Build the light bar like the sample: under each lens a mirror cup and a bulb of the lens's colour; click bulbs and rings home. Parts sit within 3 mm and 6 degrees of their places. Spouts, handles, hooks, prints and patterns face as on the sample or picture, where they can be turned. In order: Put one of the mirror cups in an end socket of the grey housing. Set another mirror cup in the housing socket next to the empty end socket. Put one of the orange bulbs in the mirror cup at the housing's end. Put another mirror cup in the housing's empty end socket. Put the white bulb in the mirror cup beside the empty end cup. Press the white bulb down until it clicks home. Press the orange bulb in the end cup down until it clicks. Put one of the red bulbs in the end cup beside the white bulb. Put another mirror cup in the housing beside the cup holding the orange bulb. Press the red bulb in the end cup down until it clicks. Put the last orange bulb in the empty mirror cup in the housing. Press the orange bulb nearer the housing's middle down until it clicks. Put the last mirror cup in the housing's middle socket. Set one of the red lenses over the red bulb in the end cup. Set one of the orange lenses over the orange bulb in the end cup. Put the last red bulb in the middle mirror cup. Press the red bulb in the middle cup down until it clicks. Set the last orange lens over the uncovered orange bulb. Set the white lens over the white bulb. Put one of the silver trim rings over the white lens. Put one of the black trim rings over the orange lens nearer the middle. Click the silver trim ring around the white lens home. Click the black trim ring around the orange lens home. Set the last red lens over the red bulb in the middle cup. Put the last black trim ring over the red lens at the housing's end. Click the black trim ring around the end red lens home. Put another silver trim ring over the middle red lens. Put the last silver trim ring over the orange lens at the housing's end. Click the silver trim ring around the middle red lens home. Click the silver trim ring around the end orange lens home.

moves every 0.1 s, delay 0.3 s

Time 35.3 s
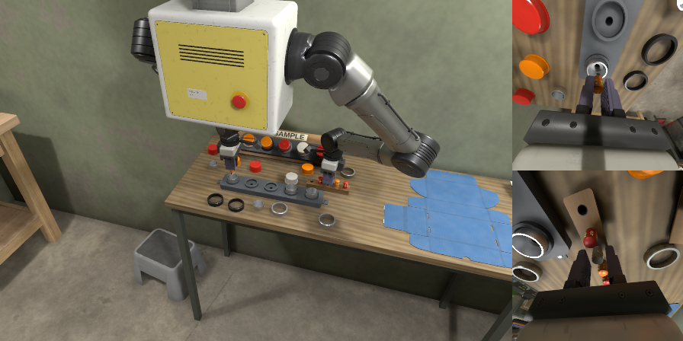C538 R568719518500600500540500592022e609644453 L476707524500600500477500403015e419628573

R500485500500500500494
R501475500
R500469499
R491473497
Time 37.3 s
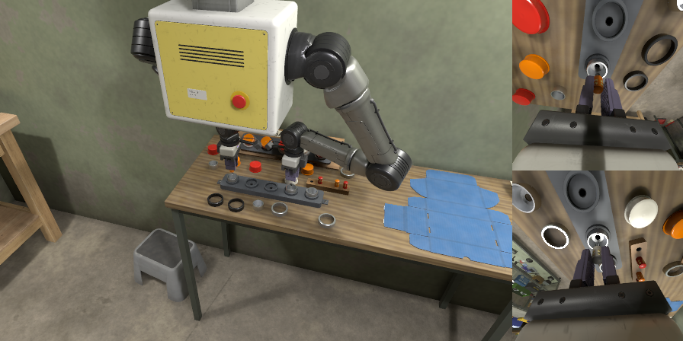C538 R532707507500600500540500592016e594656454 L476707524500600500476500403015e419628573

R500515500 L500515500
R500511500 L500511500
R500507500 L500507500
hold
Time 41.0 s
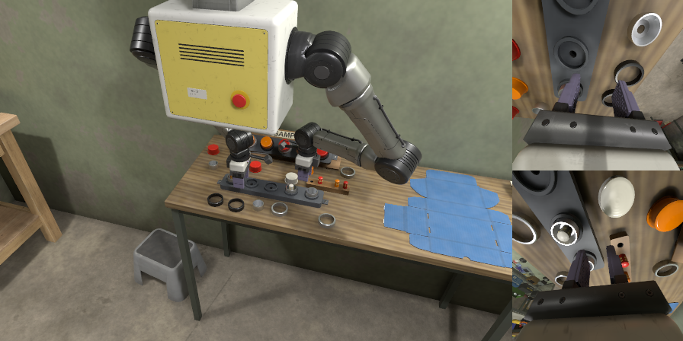C538 R547712515500600500540500592030e601651456 L487714507500600499476499403055e433642563

R512502505 L513506486
R505501502 L505503494
hold
L500500500
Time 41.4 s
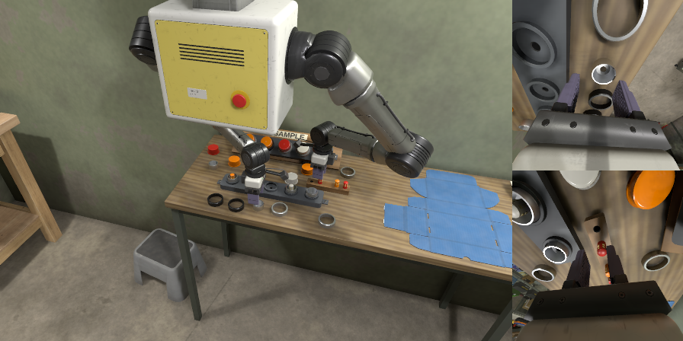C538 R560713519500600500540500592030e607646456 L500719493500600499477499403055e448650552

hold
hold
R500509500 L499509500
R500517501 L499517500
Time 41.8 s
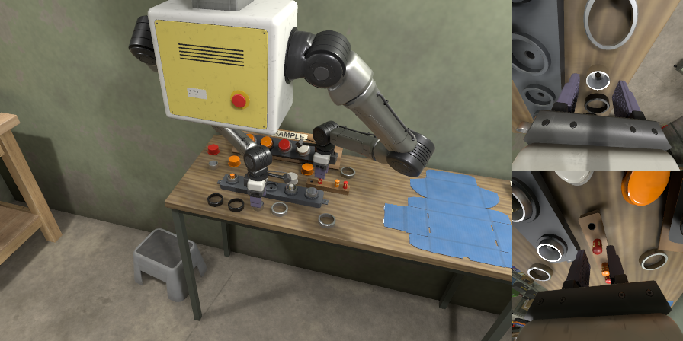C538 R561713520500600501540499592030e607645456 L501720491500600499477499403055e449651550

R500516500 L499516499
R499509500 L500509500
L501504500
hold
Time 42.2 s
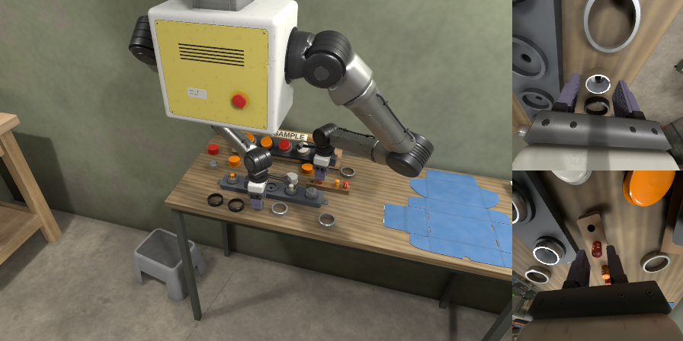C538 R561717520500600500540500592030e606646456 L501723491500600499477499403055e449652549

hold
hold
R501500500500501500482 L500500500500500500479
hold
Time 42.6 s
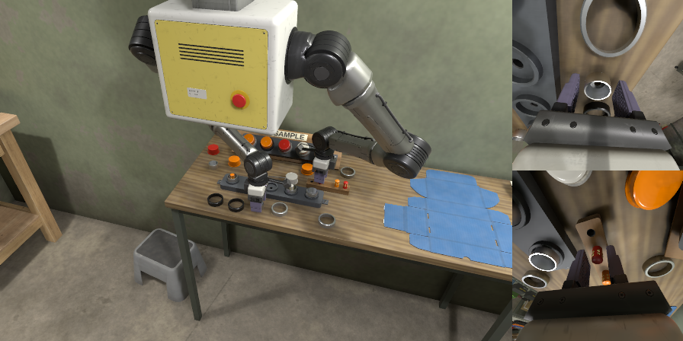C538 R561719520500600500540500592030e605647456 L501726491500600499477499403055e449653548

R500500500
hold
hold
hold
R500500500500500500494
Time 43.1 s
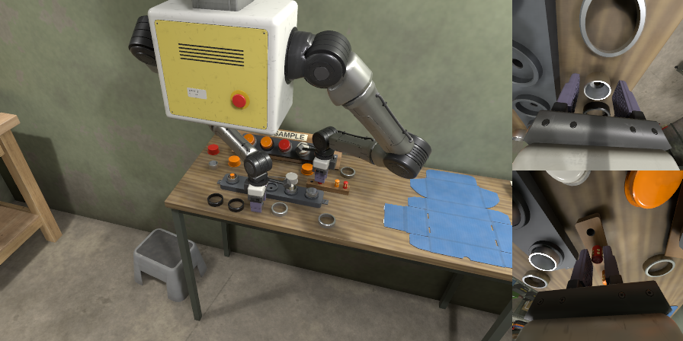C538 R561719520500600500540500591017e605647456 L501726491500600499477499403051e449653548

hold
R500498500 L500498500500500500493
R500490500 L500490501500498500504
R499480498 L499481504500496500500
R494474490 L496478518500491500500
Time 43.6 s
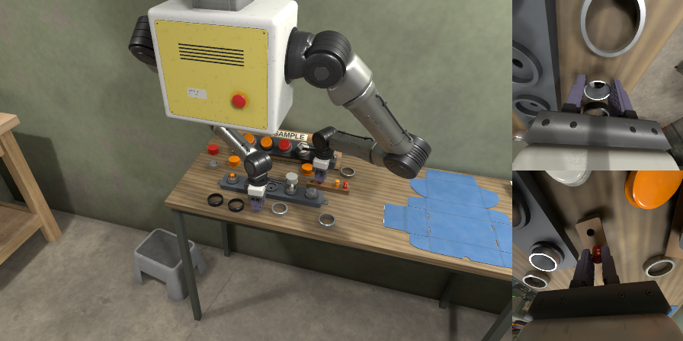C538 R561719520500600500540500591016e605647456 L501725491500600499477499403039e449653548

R488473479 L493480534500487500500e479486524
R481480467 L489486548500484500500e472482527
R478489462 L489492551500483500500e468482525
R480497465 L490496546500485500500e471485519
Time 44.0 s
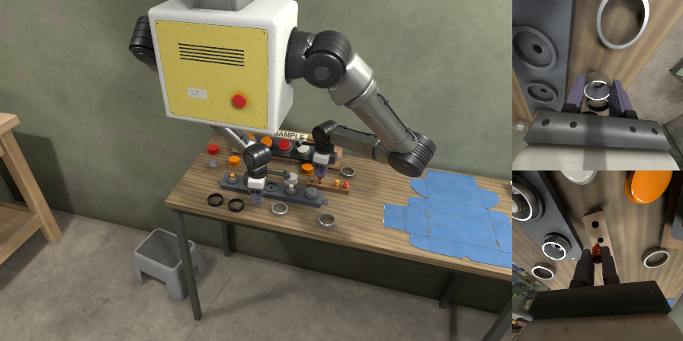C538 R559710517500600501540499591016e608645455 L500718495500600499485499401039e446651551

R485500476 L492497534500489500500
R493502488 L496498521501494500500
R498503496 L499499509500497500500
L500500502
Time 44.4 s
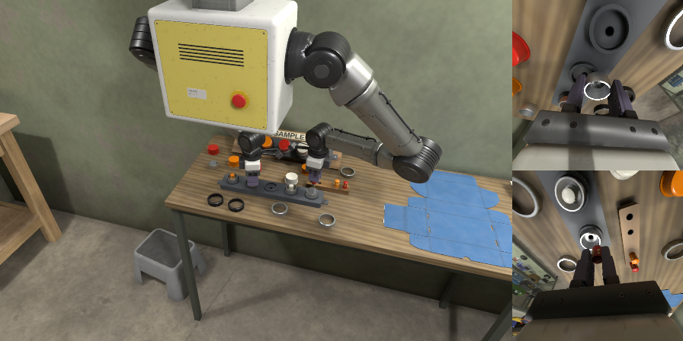C538 R552706503500600501540499591016e609643447 L495715515500600499507499400039e434644561

hold
hold
R501510500 L500505500
R501519501 L500510500501500500500
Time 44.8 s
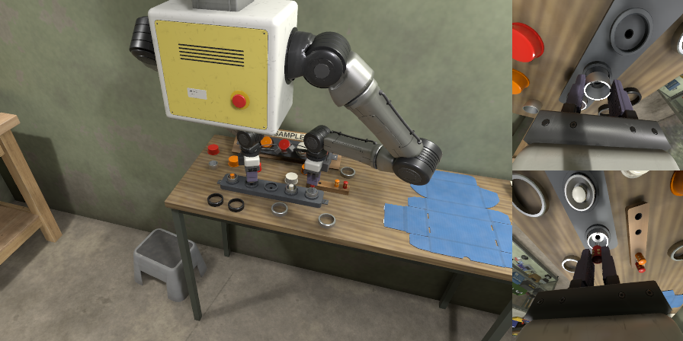C538 R551707501500600501540500591016e608644446 L494714518500600499511499401039e430642563

R500522500 L499512500
R500518500 L499511500
R500514500 L500508500
R500511500 L500507500
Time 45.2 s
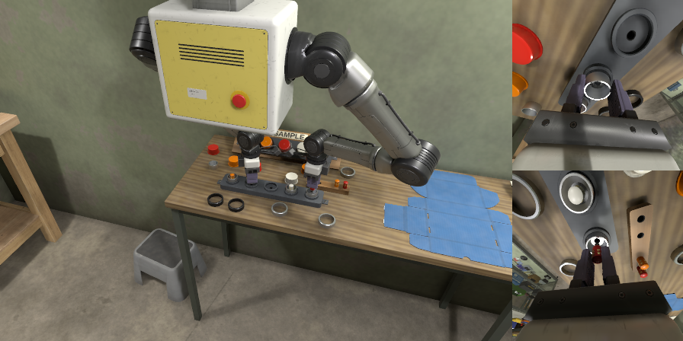C538 R551712502500600500540500591016e607645446 L494717518500600500511500401039e431643562

R500506500 L500504500
hold
hold
R500502500500500500510
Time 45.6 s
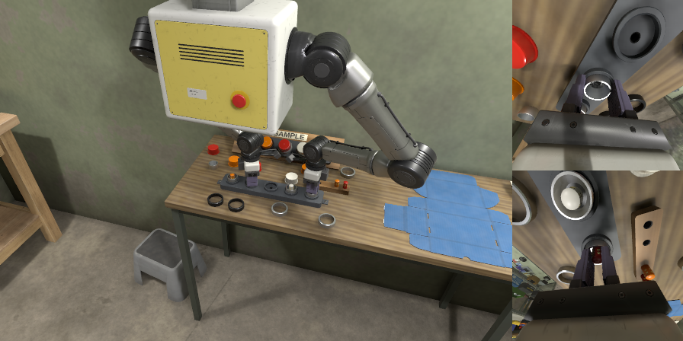C538 R551717502500600500540500591016e605647446 L494720519500600500511500401039e431644561

R500502500500500499507
hold
R500502500500500500500
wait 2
R500497500
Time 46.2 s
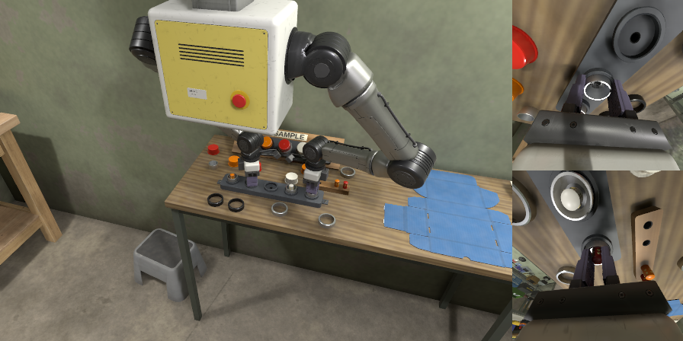C538 R551717502501600501540499591016e605647446 L494720519500600500511500401039e431644561

R500491500
R502488504
R505492511
R505501512
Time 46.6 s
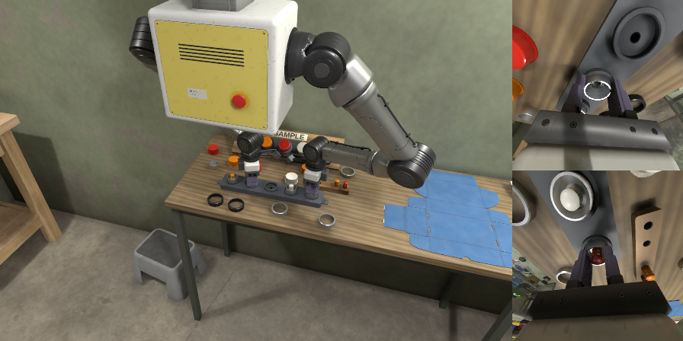C538 R551717502500600500540500592023e605647446 L494720519500600500511500401039e431644561

R503509507
R500512501
R500515500
R500516500
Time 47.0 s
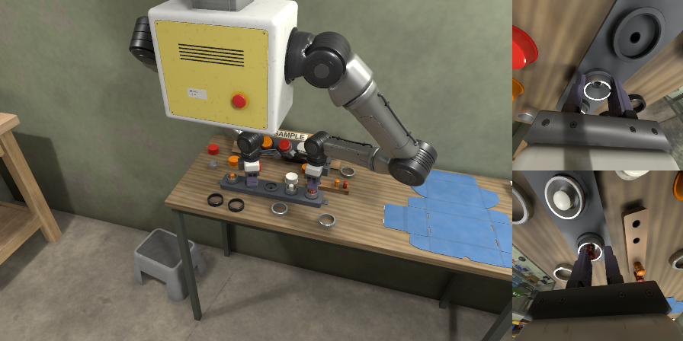C538 R552714505500600501540499592023e606646447 L494720519500600500511500401039e431644561

R500516500
R500512500
R500506500
R500503500
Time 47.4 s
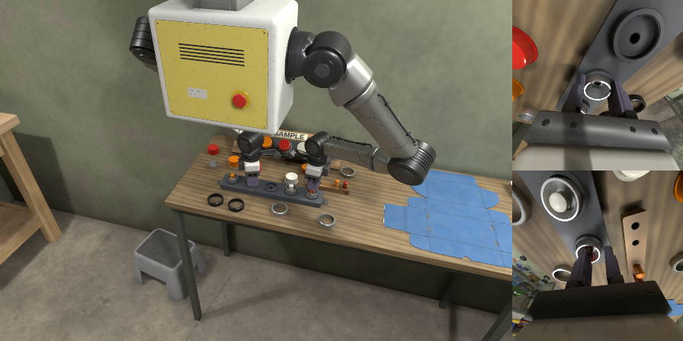C538 R552715505499600499540501592023e605646448 L495720519500600500511500401039e431644561

hold
hold
R500496500501500499507
R503490501
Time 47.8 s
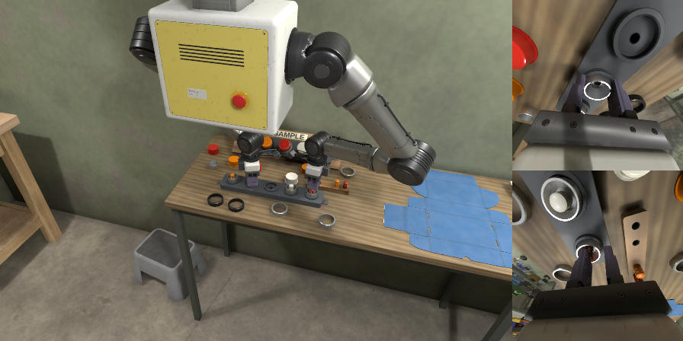C538 R552715505500600499540501592023e606647448 L495720519500600500511500401039e431644561

R513490506
R526496511
R539501515
R546502518
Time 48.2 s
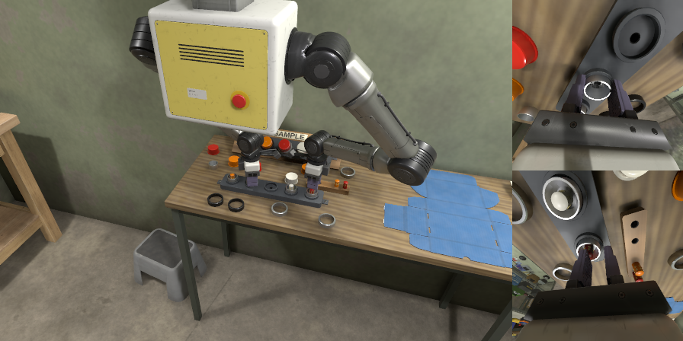C538 R552714505500600500540500592027e606646448 L494720519500600500511500401039e431644561

R544502517
R534502513
R519502507
R509501504
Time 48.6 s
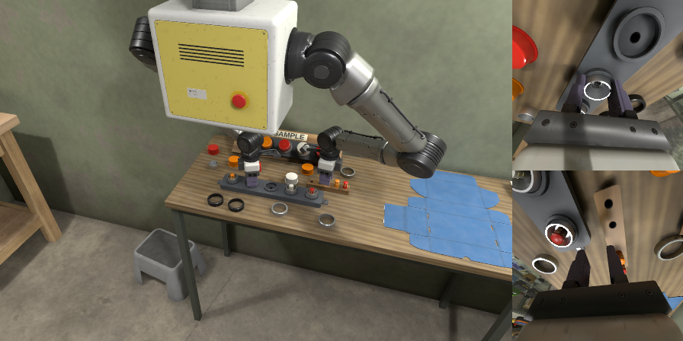C538 R564713510501600500540500592030e612640449 L494720518500600500511500401039e431644561

hold
hold
hold
hold
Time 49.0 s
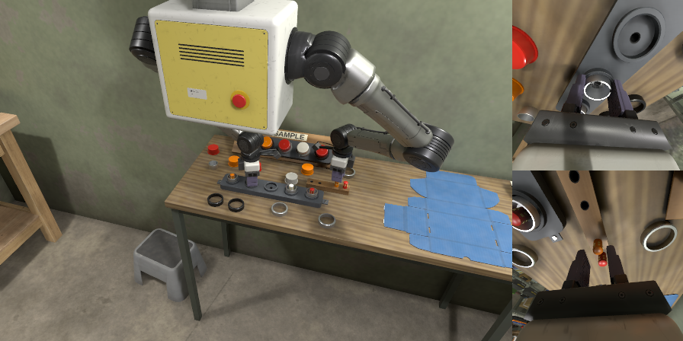C538 R576713515500600500540500592030e615637450 L494720519500600500511500401039e431644561

hold
R499508499
R499516499
R499516499
R500508500
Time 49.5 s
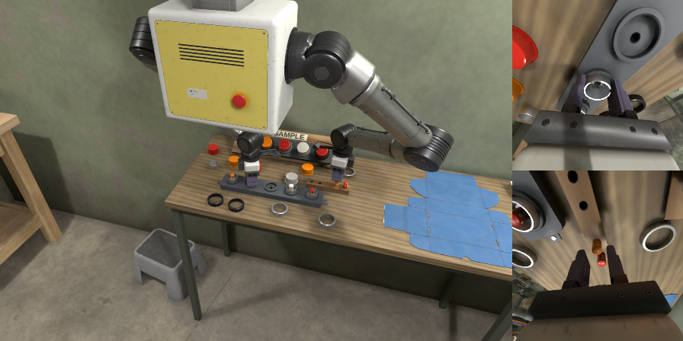C538 R576714516501600500540499592030e615637450 L494720519500600500511500401039e431644561

R501503500
hold
hold
hold
